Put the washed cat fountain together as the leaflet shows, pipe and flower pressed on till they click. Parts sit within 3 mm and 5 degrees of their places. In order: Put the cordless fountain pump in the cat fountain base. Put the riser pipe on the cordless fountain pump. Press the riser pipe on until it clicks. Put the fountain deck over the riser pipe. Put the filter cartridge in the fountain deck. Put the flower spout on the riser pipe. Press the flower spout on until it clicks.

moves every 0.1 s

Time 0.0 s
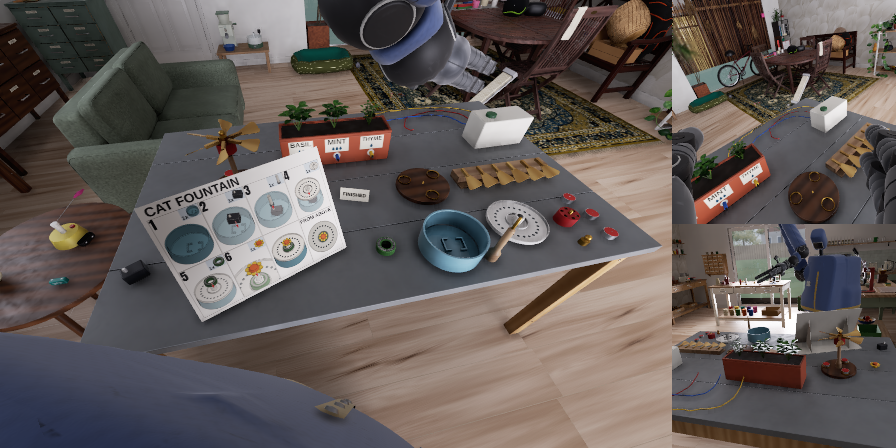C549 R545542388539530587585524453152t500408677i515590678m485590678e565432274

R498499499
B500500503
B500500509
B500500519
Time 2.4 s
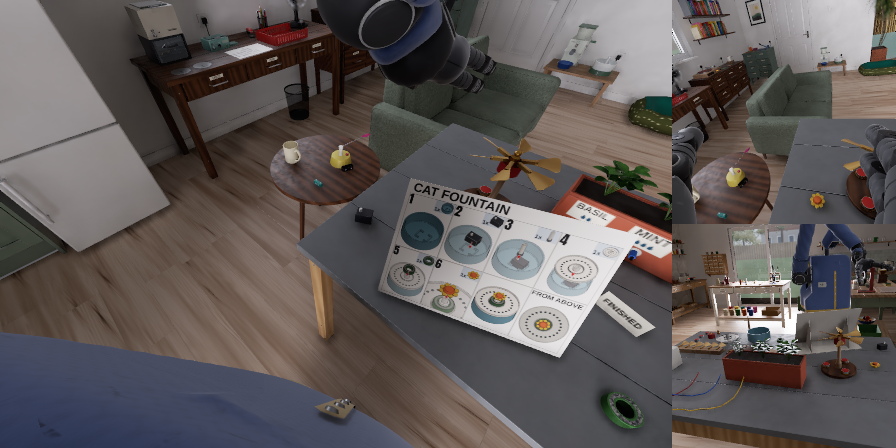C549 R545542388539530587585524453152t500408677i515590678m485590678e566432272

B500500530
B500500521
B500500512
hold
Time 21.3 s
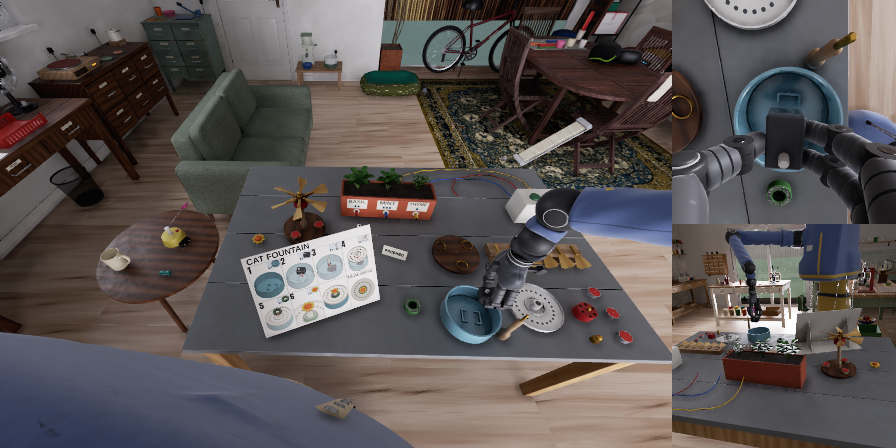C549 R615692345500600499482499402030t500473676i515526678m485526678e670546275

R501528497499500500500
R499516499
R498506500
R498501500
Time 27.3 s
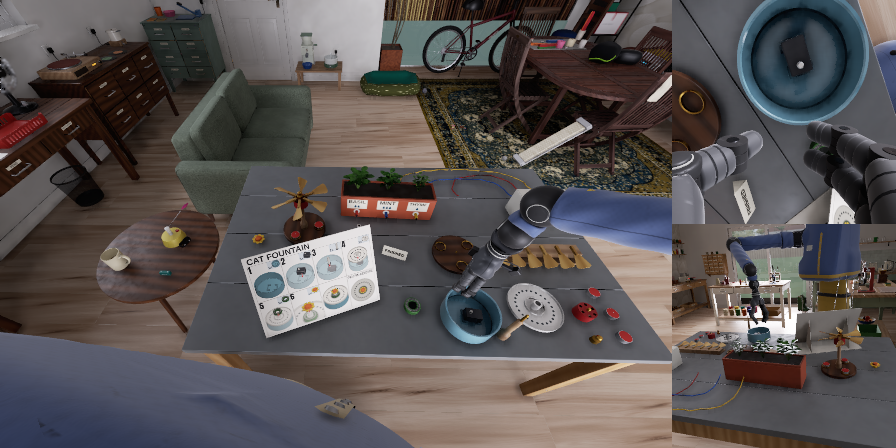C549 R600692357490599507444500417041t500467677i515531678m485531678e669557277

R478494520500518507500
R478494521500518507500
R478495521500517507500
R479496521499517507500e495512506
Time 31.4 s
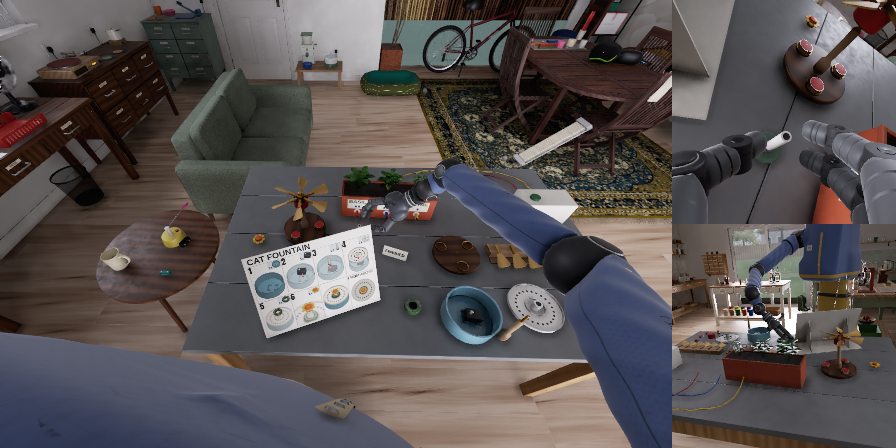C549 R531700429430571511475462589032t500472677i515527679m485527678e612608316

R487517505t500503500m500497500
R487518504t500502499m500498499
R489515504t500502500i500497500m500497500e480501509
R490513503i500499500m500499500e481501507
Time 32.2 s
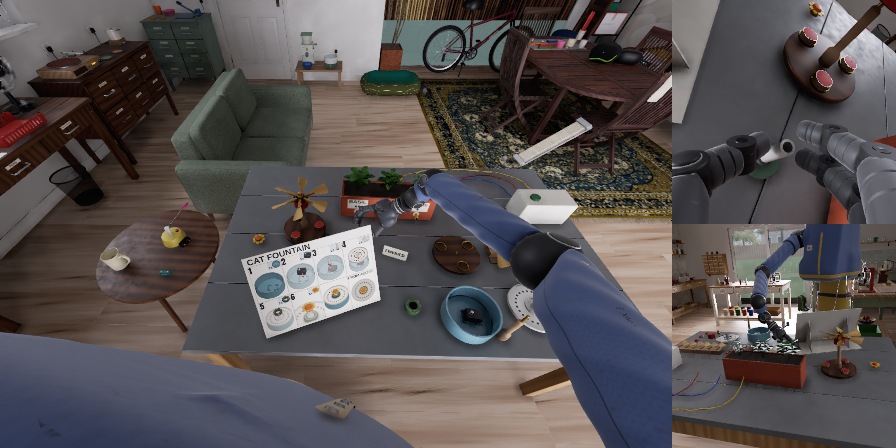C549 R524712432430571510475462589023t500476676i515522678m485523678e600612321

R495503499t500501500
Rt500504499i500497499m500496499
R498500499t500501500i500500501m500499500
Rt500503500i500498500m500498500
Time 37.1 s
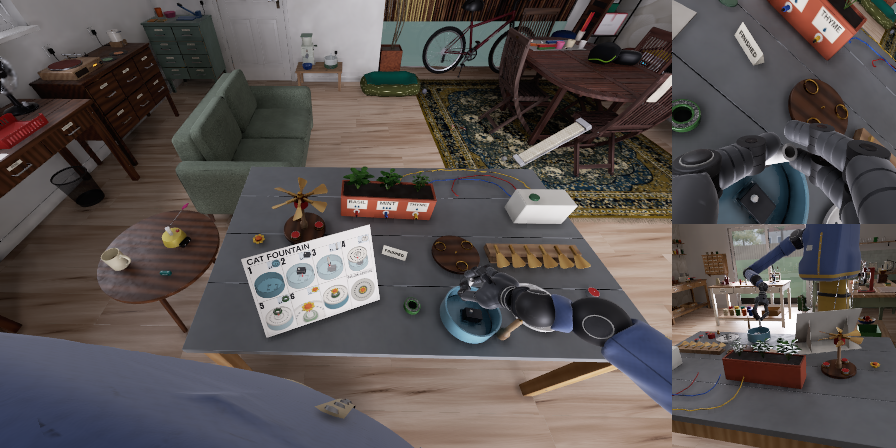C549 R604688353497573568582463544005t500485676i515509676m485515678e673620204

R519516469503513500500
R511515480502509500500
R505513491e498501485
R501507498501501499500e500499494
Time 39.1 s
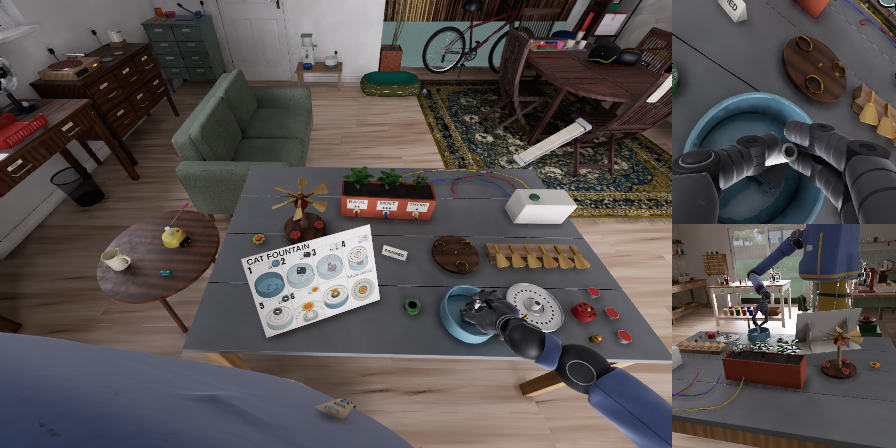C549 R611704345509572569586460531005t500485676i515509676m485515678e669626193

Ri500499500m500494498
Rt500501499i500499500m500498499
Rt500499500i500501500m500501500
Rt500498500i500503500m500502500
R499499499t500497500i500505500m500503500
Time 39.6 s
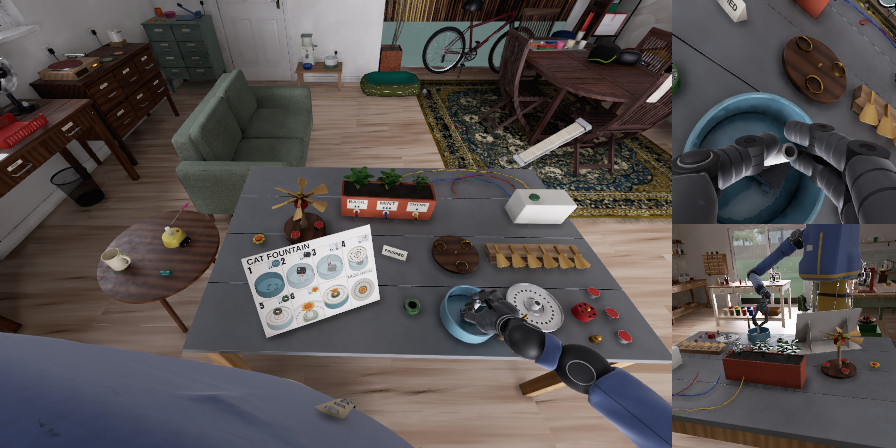C549 R611704345509572569586460531007t500484676i515510676m485517678e669626193

Rt500496500i500505500m500504500
Rt500494500i500509501m500505500
Ri500508502
Ri500506502
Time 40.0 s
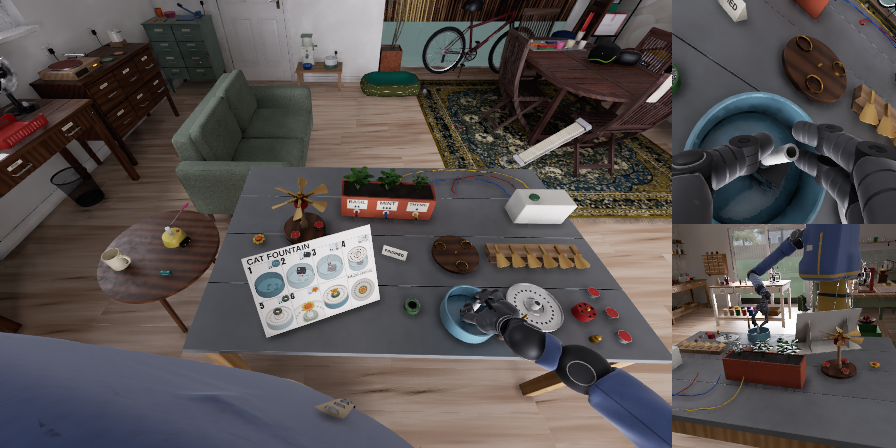C549 R611704345509572569586460531020t500478676i515519677m485522678e669626193

Rt500498500i500504501
R499498500
R499493500
R499487500
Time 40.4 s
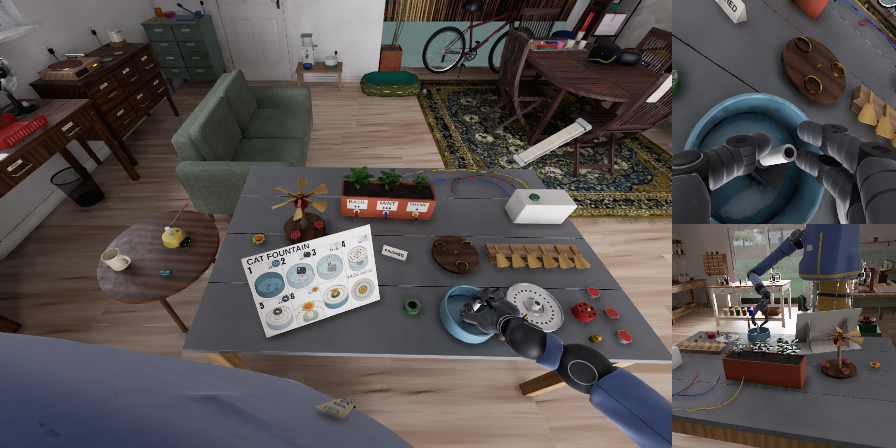C549 R611703345509572569586459531024t500476676i515522678m485523678e669626193

R498484500
R497484500e505492502
R497488500500503502500e504494502
R496493500501506505500
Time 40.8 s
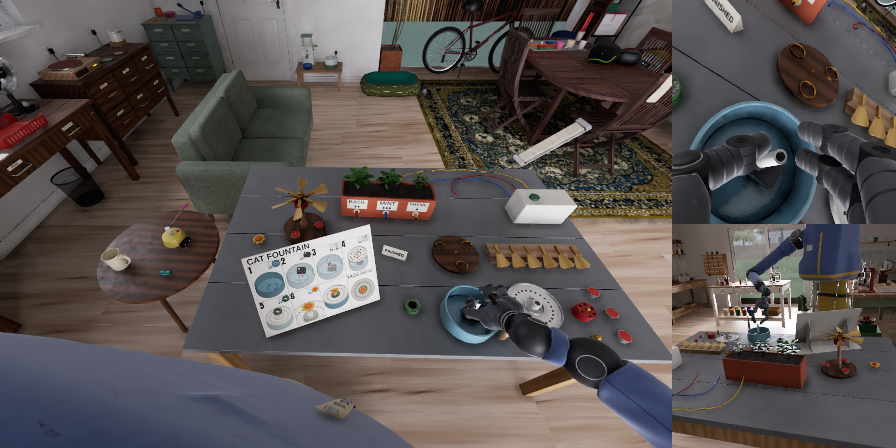C549 R611697345509572569588461528024t500476676i515522678m485523678e670623194

R494495500501509509500
R492495500501511511500
R492495501502512511500
R491496501502512511500
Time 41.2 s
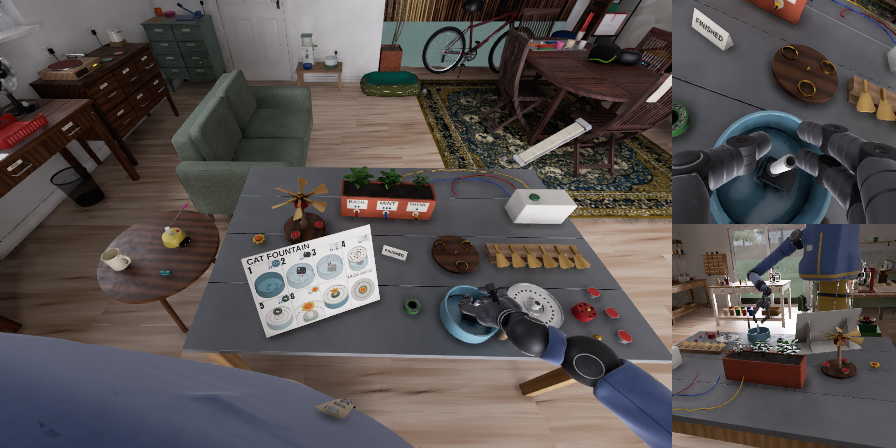C549 R608695345509572569596475513024t500476676i515522678m485523678e669626194

R493496500501511510500
R495497500501508508500
R496501500501505505500
R497505500
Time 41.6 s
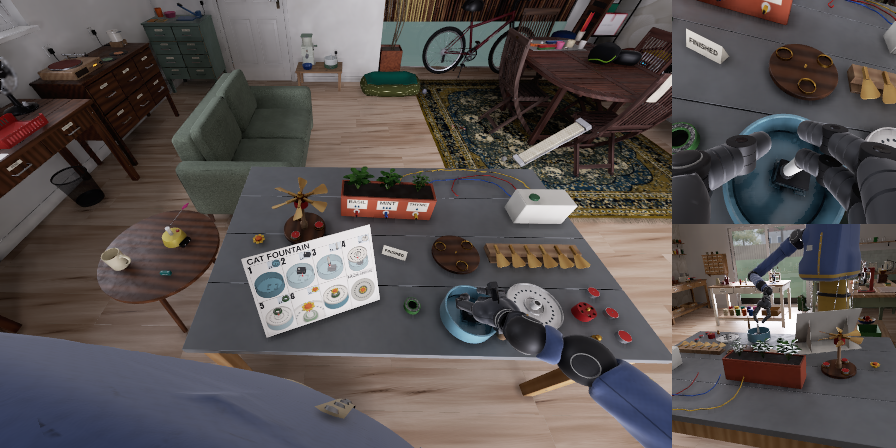C549 R606695346509572569599486502024t500476676i515522678m485523678e667628194

R497507500e500500499
R498507500500500500500
R499507500
R499510499
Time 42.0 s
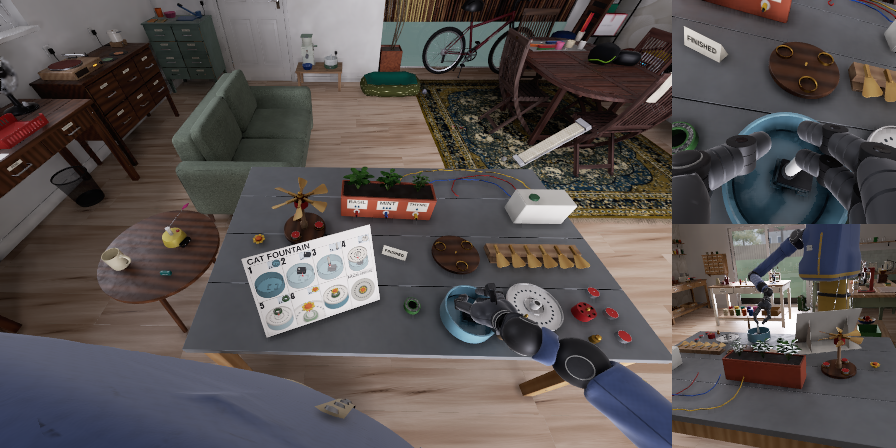C549 R607697346509571569599485502024t500476676i515522678m485523677e667629194

R498513499
R498516499
R498518499m500499502
R499520499
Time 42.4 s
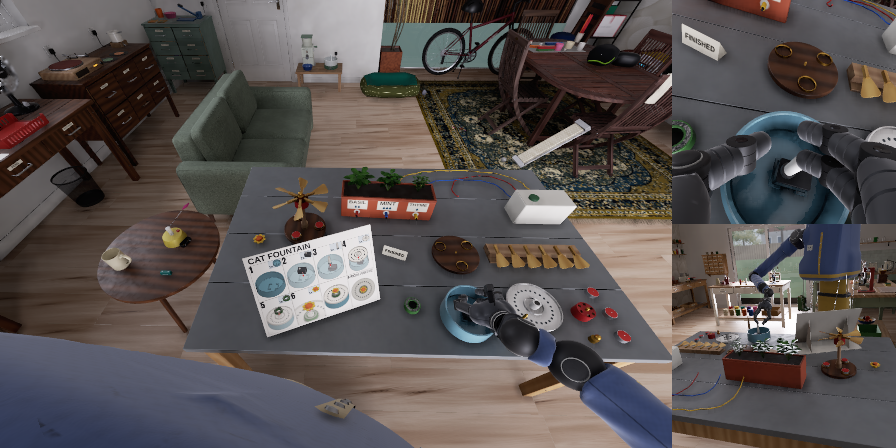C549 R607698347511571570599483502024t500476676i515522678m485523676e667630195

hold
Rm500499504
hold
Rm500498505
R499519500
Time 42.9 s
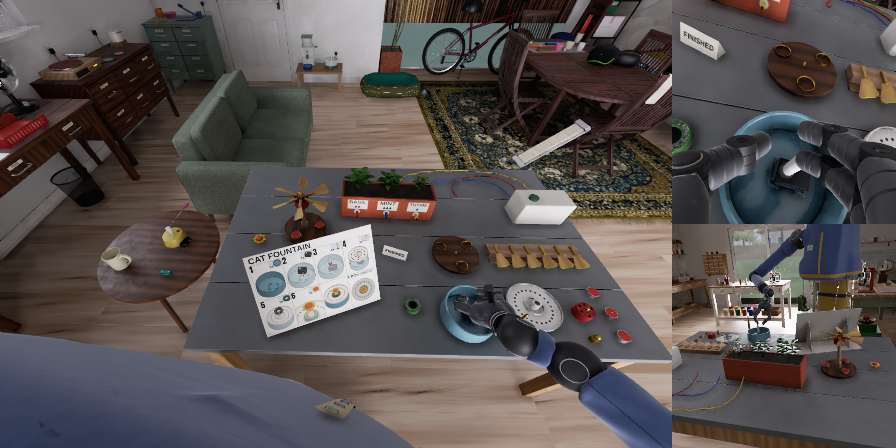C549 R607698347512571570598482502024t500476676i515522678m485523676e667631194

R499515500m500499505
R498508500
R498498501m500500504
R500486502i500501500m500501503e507488502
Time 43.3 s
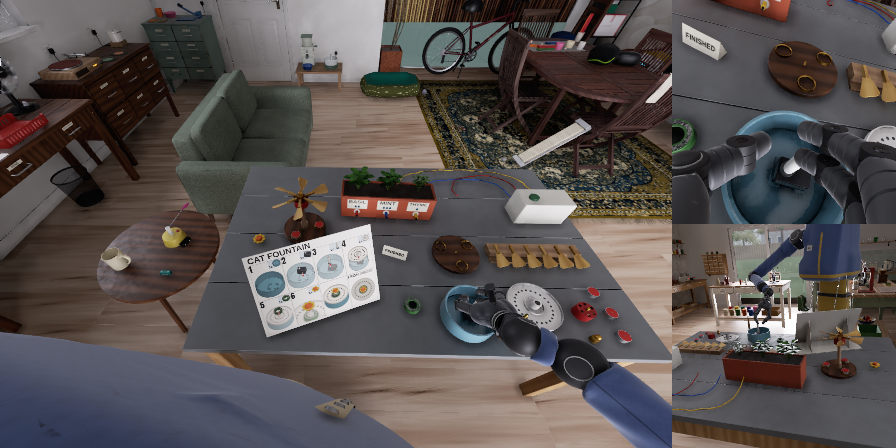C549 R607697346511571569599483502023t500476676i515522678m485522680e667630194

R506474503t500499501e510481505
R513467504499500501500t500498500i500502500m500502499e513478505
R526472506498500499500m500502497e514477505
R538479509497500498500t500498500i500502500m500503497e514476504
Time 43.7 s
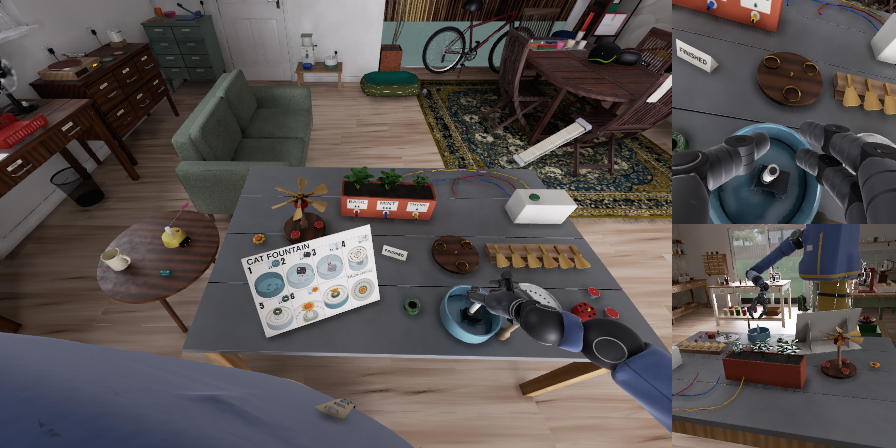C549 R615686348511573568599484502027t500474676i515524678m485524679e671622196

R546487511497500498500e512477501
R549491510497500498500t500498500i500502500m500503499e510480498
R549496507497499497500i500502500m500502500e509482495
R549499505497499497500t500497500i500503500m500502500e507485494
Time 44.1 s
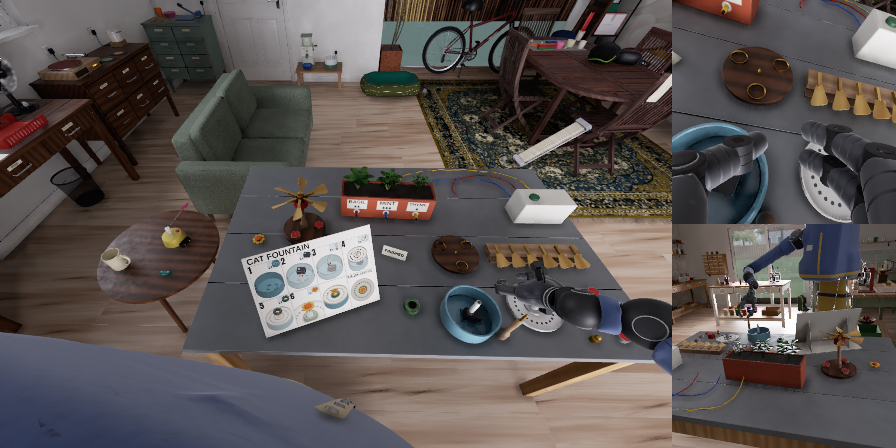C549 R633683351512575565598481503031t500472676i515526678m485526678e675614196

R550502504498500497500t500498500i500502500e506486493
R549506502498500498500t500498500i500502500m500502500
R547511500498500498500m500502500
R547515499498500498500t500498500i500502500m500503500
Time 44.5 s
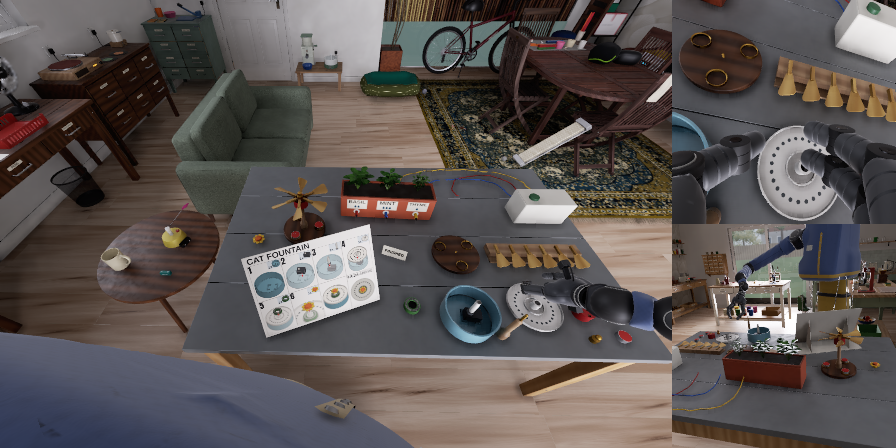C549 R655686353514577563598479505036t500470676i515528678m485528678e677609194

R543522497498500498500i500502500
R538527497499500498500t500498500i500502500m500502500e499501496
R526531497499500498500e498505498
R516531497i500501500e496509500
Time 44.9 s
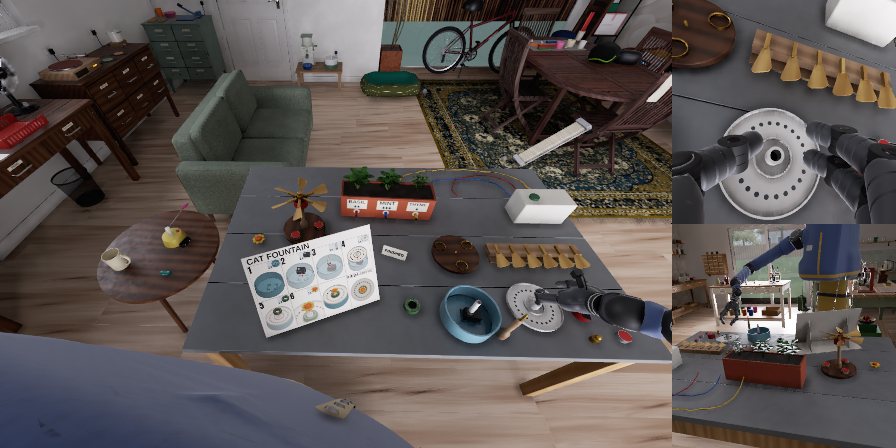C549 R672698352515578561597477506040t500468676i515531678m485531678e677610192

R506525498
R501515499
R498506499
hold
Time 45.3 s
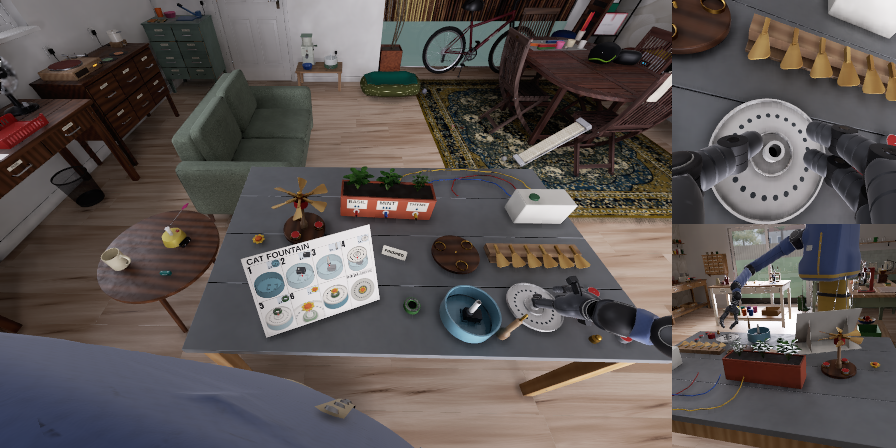C549 R674706351516578561597476505041t500468676i515531678m485531678e676613192

hold
hold
R499503500
R499508501i500499500
R499515501t500503499i500497499m500498499
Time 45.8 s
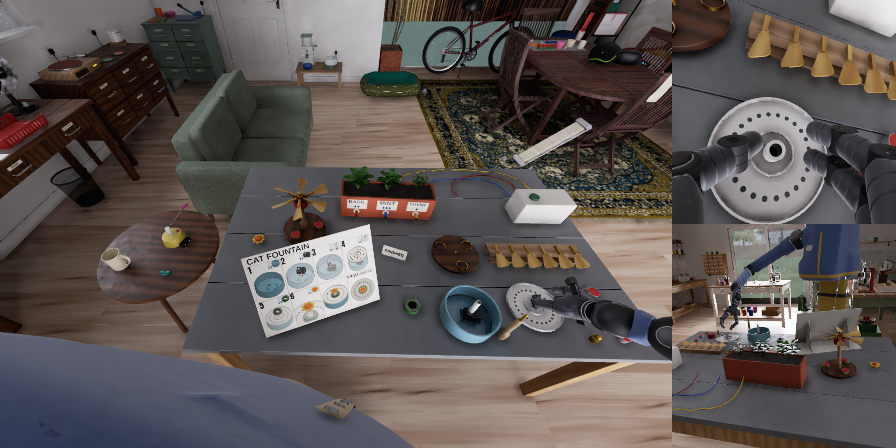C549 R674708351516578561597476505041t500468676i515531678m485531678e675614192

R500520501500500499500t500503500i500497500m500497500
R499519502t500502500i500498500m500498500
R499515502t500502501i500498501m500498501
R500514502t500501500i500498500m500499500
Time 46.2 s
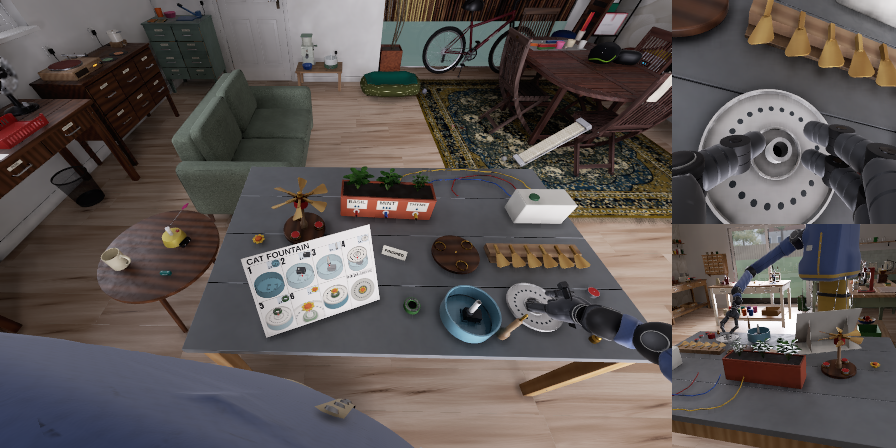C549 R674716352516578561597476505035t500470676i515528678m485529678e673618194

R499514502t500505499i500495499m500496499e497506506
R499511502t500502500i500498500m500499500e498504506
R499506502t500504499i500497499m500497499
R499505501t500500501i500499500m500500501
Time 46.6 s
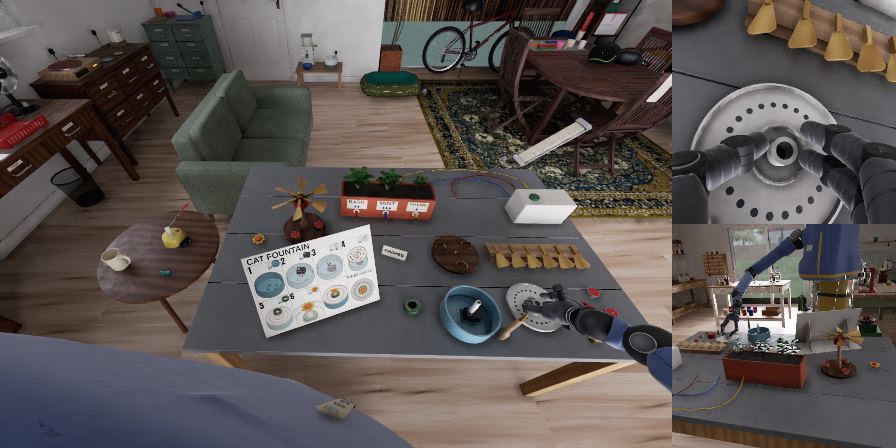C549 R674721353516578561597476505029t500474676i515525678m485526678e672620196

R499503500i500501500m500499500
R499501500t500498501
R499499500t500499500
hold
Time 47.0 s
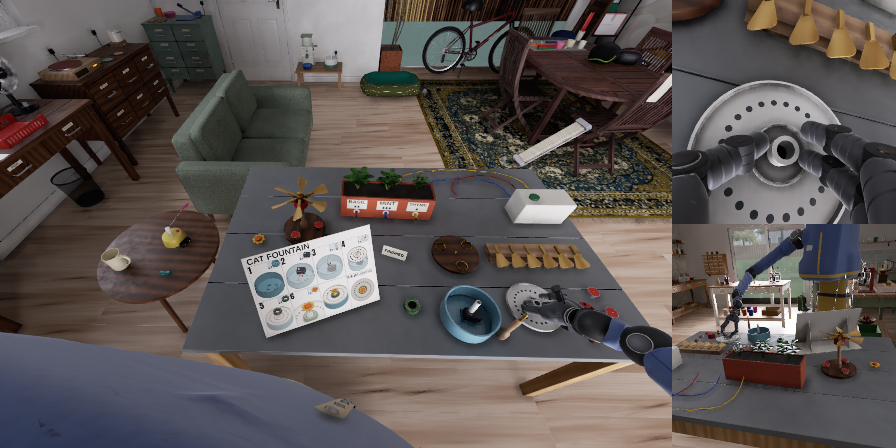C549 R674723354516578561597476505029t500474677i515525678m485526678e672621196

Rt500504500i500497500m500497500
Rt500505500i500496500m500496500
Rt500505500i500496500m500496500
Rt500503500i500496500m500496500
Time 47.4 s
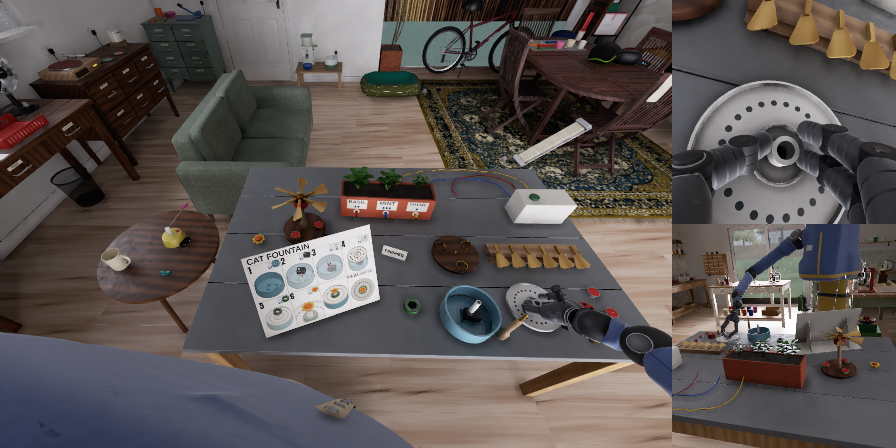C549 R674723354516578561597476505022t500478677i515522678m485523678e672621196

Rt500502499i500499500m500499500
Rt500505498i500498499m500497499
Rt500509497i500496499m500494498
Ri500495498m500493497
R499497500t500509497i500495498m500491497
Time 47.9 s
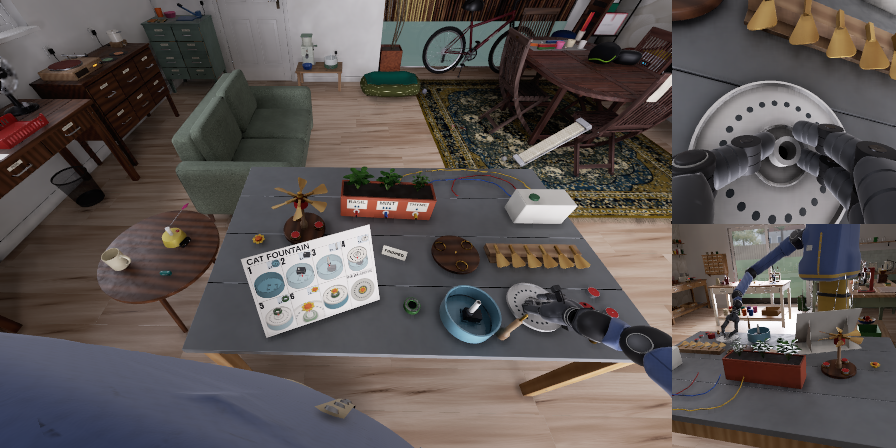C549 R674723354516578561597476505017t500481676i515517676m485523678e672621196

R499493499i500497499m500490497
R499487499
R499478500
R499472500i500499500
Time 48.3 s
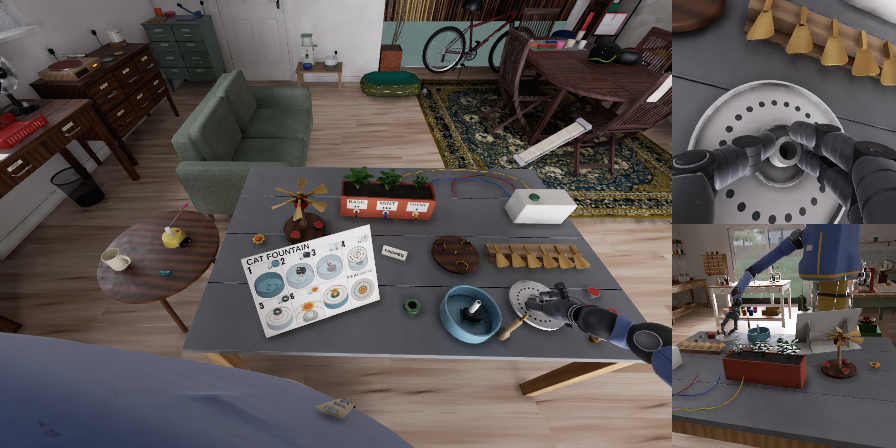C549 R674717353516578561597475505015t500481676i515515676m485523678e673619195

R499473500
R498481500e505491500
R498489500
hold
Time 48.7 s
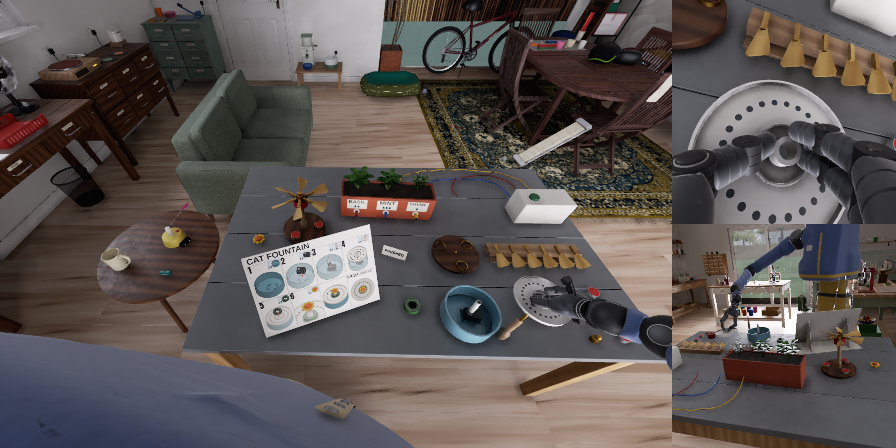C549 R674710353516578561597476505015t500481676i515514676m485523678e675615195

hold
hold
R499492500
R499484500
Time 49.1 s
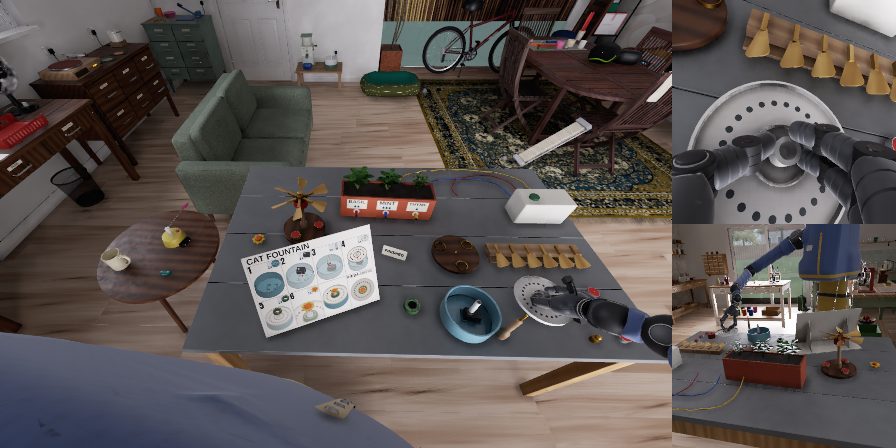C549 R674708354516578561597476505015t500481676i515514676m485523678e675615194

R497472500
R494462499500499500500
R490452499500498500500e508481497
R485448498500498500500e509478498
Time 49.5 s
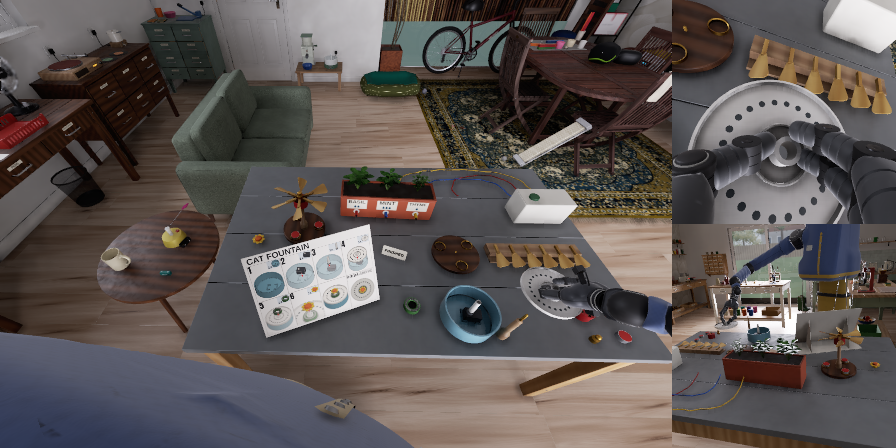C549 R672692353515577561597475507015t500481676i515514676m485523678e677609193

R478450497499497500500
R471454497499495500500
R464459496499494500500t500507498m500488497
R458466494500493499500
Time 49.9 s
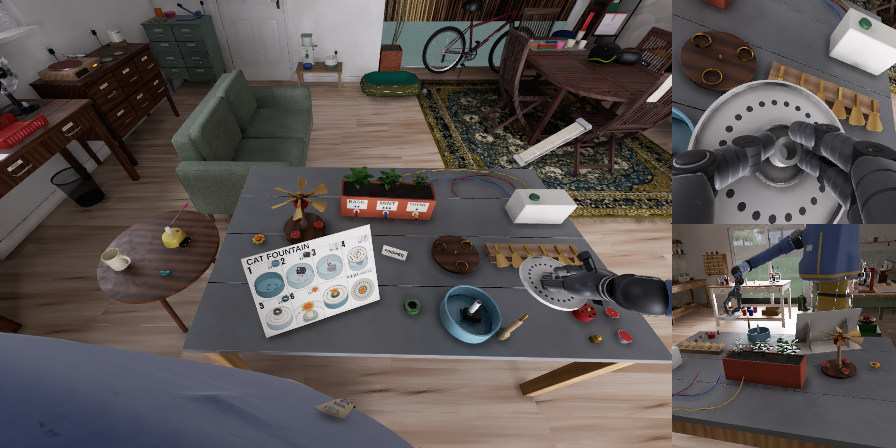C549 R659674351512578562596475514015t500481676i515514676m485523678e680602193

R452474493500492499500
R449481493499492500500e502496506
R446489493499492500500t500507498m500490497e501500508
R445497493499491499500t500506498i500501501m500491497e499506507
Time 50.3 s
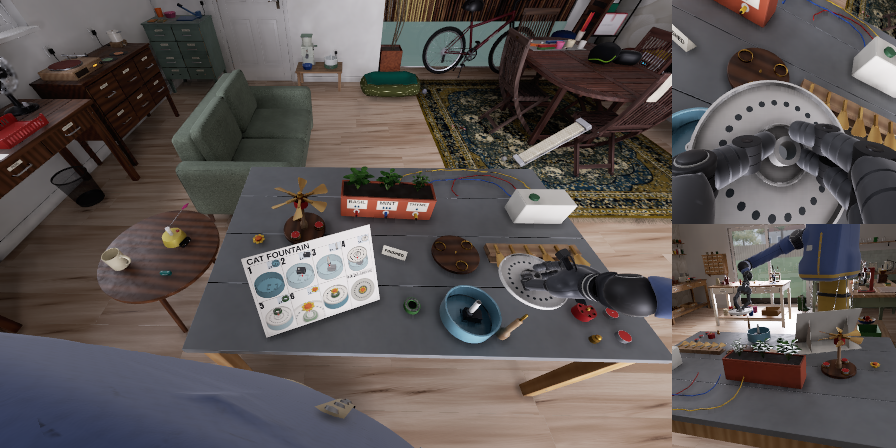C549 R638668348506578563593473525015t500481676i515514676m485523678e681601195

R446505493499491499500t500505498e497512506
R448512493500491500500m500492497e494514506
R452522493500492500500t500504499i500501501
R459530493500494500500m500493498
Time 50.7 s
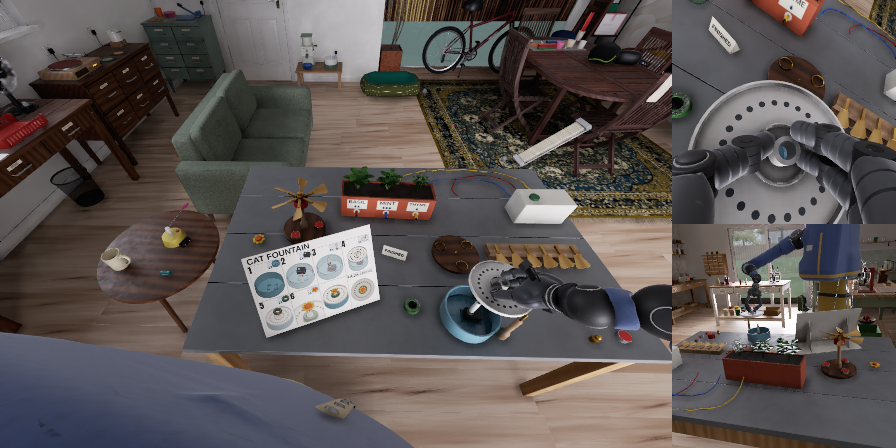C549 R617675345499578563589472536017t500480677i515516677m485523678e678608199

R471535495500496500500i500501500m500492498
R483535496500497500500t500504499i500501500m500493498
R493528498t500503499i500502500m500494498
R497521499
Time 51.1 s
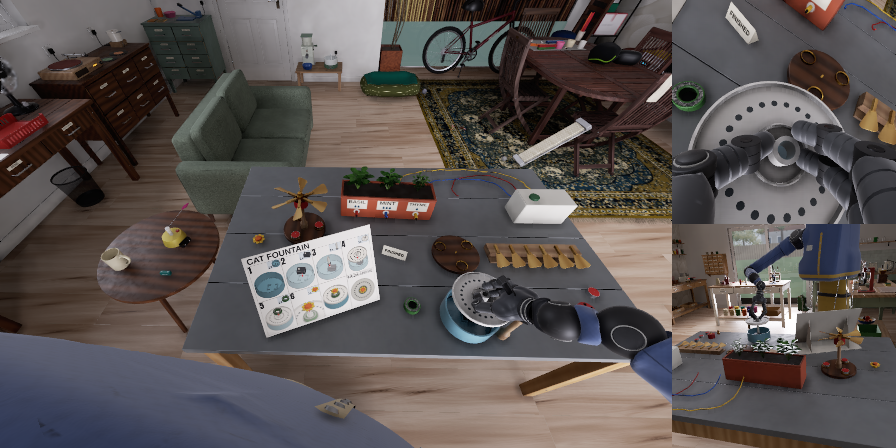C549 R611688344497578562588473539017t500479677i515517677m485523678e674617197

R499515500m500495498e498503496
R498511499m500494498
R499505500t500505498i500499500m500493498
Rt500506498m500492498
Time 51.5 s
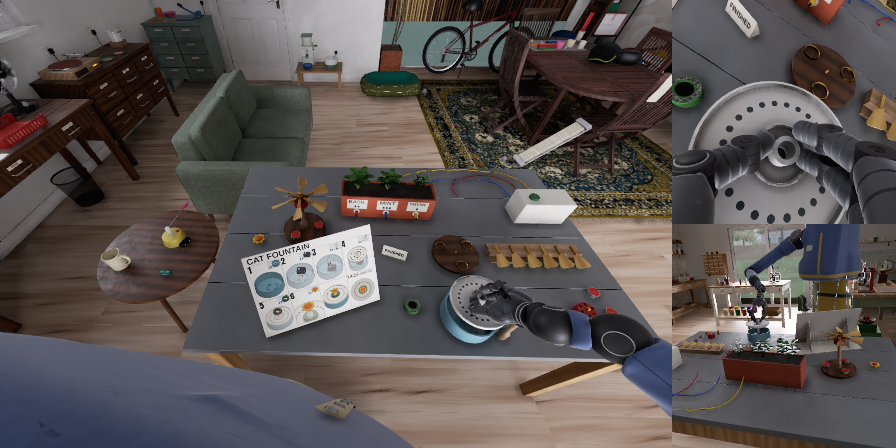C549 R611693344497578563588473539018t500479677i515518677m485523678e673618197

hold
Ri500499499
R499498499i500499500m500493498
R500498499500500501500t500505499
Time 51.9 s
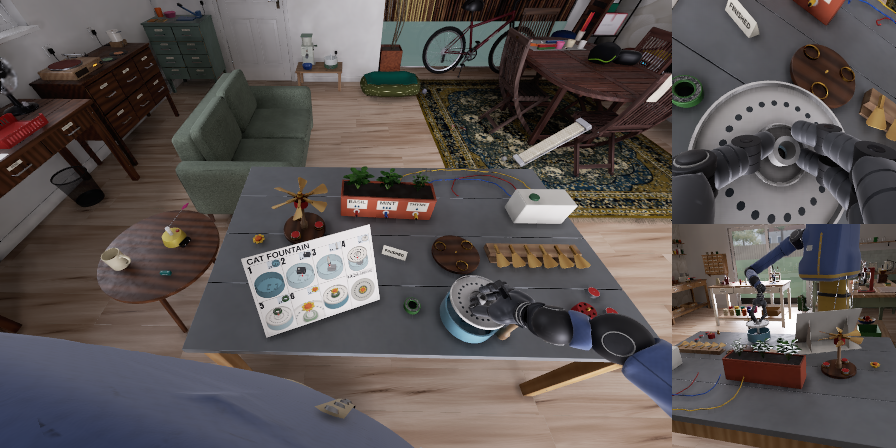C549 R611693344497578563588473539017t500480677i515516677m485523678e673618196

R501499498501500502500t500504499
R500502499501500502500i500501500
R499506499t500503499m500494498
R498511500i500502501m500495499
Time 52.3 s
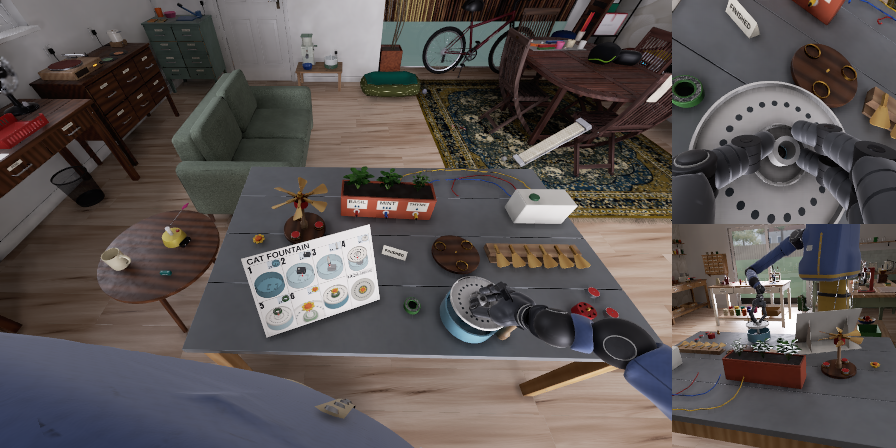C549 R612696344495577563589475539018t500479677i515517677m485523678e673619195

R498515499t500502499m500496499
R498517499i500502500
R499518499
R499514499i500501500
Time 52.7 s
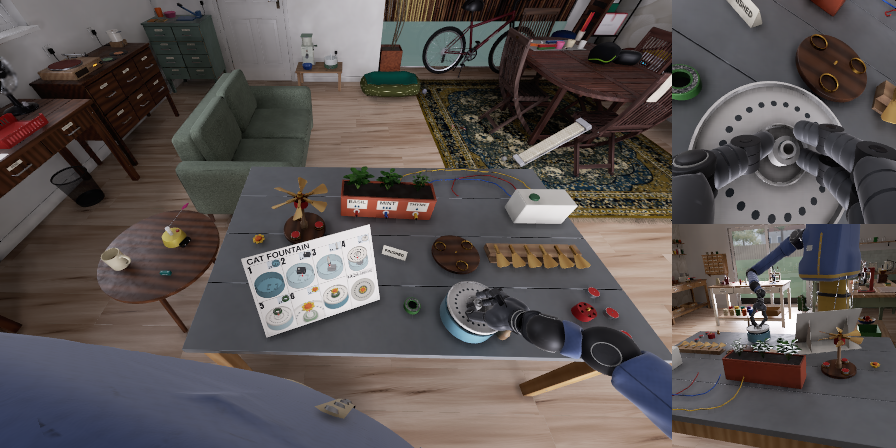C549 R612704344495577563589475539019t500479677i515519677m485523679e671622194

R499510499t500504499i500499500m500494498
R499507500t500507497i500497499m500492497
R498506500
Rt500506498
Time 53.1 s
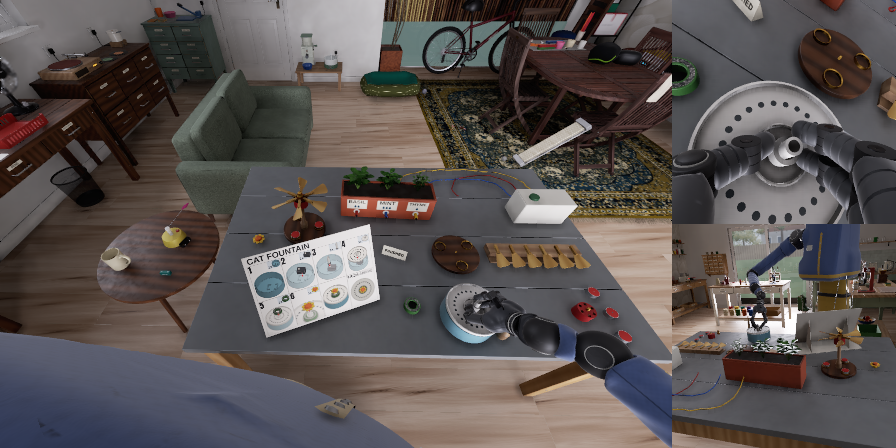C549 R612707344495577563589475538017t500480676i515516677m485523678e670624193

Rt500506498m500491497
R499498499t500507498i500498500m500490497
hold
Rt500505498i500499500m500492498
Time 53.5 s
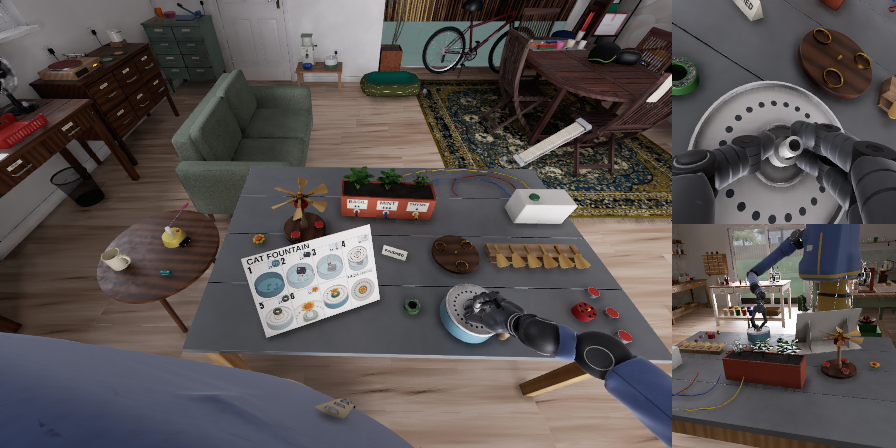C549 R612707344495577563589475538016t500480677i515515676m485523678e670624193

Rt500502499i500501500m500497499
Rt500499500i500502500m500501500
Rt500498500i500504500m500502500
Rt500497500i500505500m500503500
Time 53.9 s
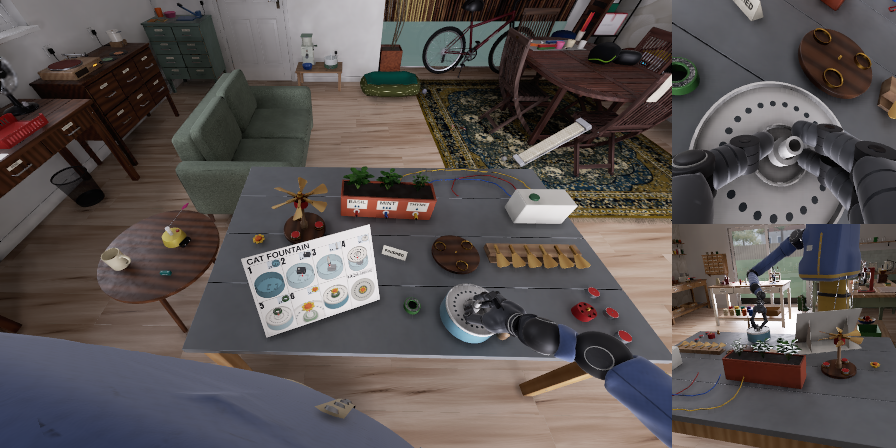C549 R612707344495577563589475538020t500478677i515517676m485525679e670624193

Rt500496500i500505500m500504500
Rt500496500i500504500
Rt500497500i500504501m500499500
Rt500498500i500504501
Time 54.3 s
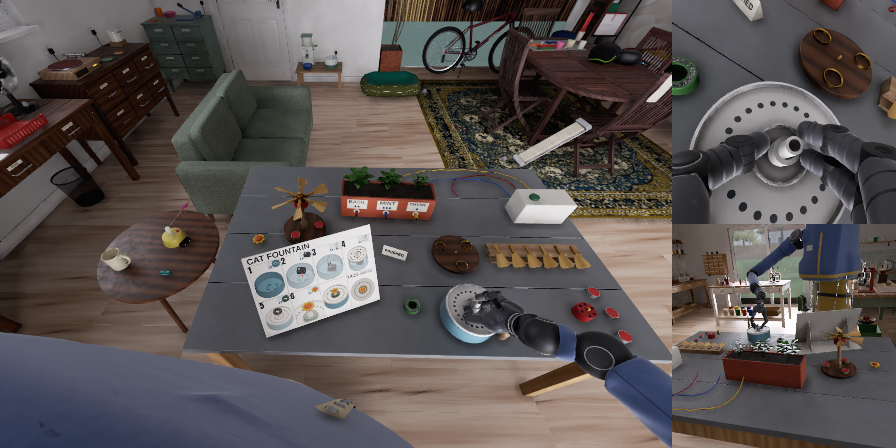C549 R612707344495577563589475538028t500474677i515522677m485528679e670624193

R499494500i500503501
R499487500
R498478500e507488501
R498472500
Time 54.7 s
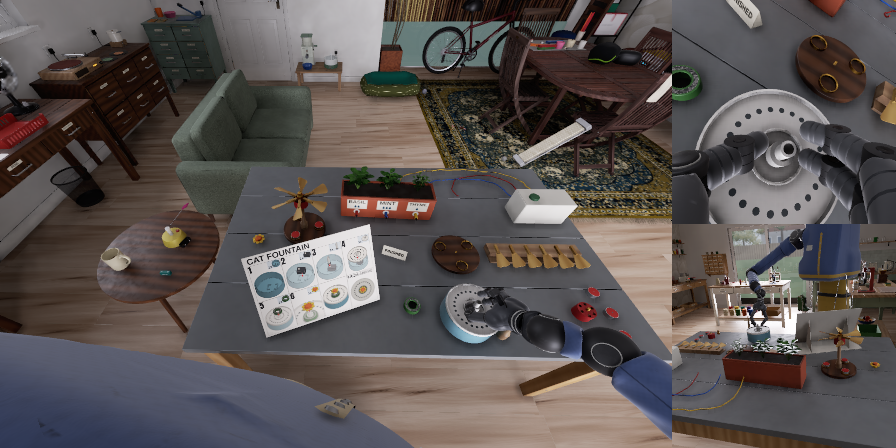C549 R612701344495577563589474538029t500473677i515524678m485526679e671622193

R499473500
R498477500t500498500i500503501m500502500
R494477501
R487477502500500501500t500496500i500504500m500503499
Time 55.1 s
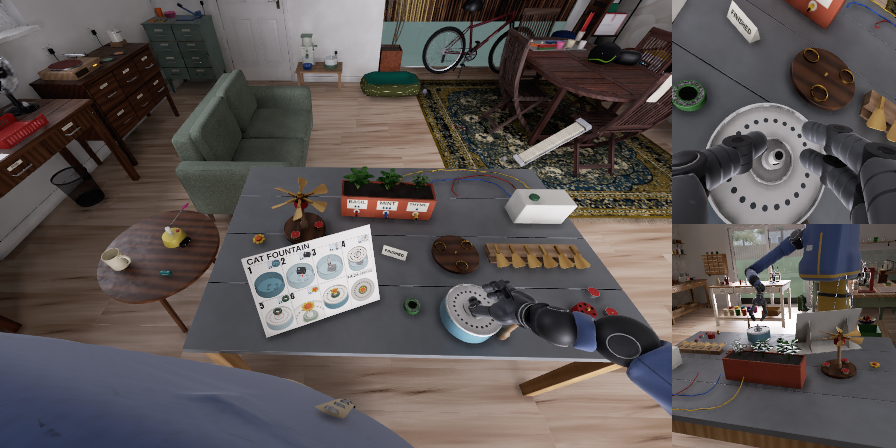C549 R610691344495577563589474538033t500472677i515527678m485527679e673618195

R477480503501501502500i500504500m500503500
R468482505502501502500t500497500m500503500e498505513
R463487506502502503500t500496500i500504500m500504500e495510515
R460493506502502503500m500504500e492515514
